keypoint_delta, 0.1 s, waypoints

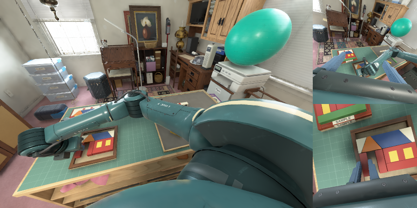R -354 455 240, -9 92 38, 97 -1 24, 20. L -438 107 103, 33 33 88, 94 -8 -33, 110. Base. Head -43 39. Camera 1353, 0 63 78, 100 0 0

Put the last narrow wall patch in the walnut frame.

R501503501507499500488500495 B501500500 E503500
